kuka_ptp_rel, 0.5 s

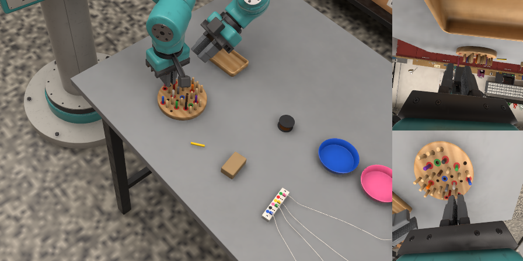R joints -21 60 77 -23 54 37, 721 -10 70, -1 0 -100, 0 -100 0, 5. L joints 1 54 77 43 58 62, 696 110 72, 1 -82 -57, 100 0 1, 20. Camera 1395 -447 990, -45 36 -82, 57 82 5

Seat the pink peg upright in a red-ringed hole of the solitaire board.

R: PTP_REL {A1 0.15, A2 0.30, A3 0.09, A4 -0.16, A5 -0.40, A6 0.09}
R: GRIP(0.0)
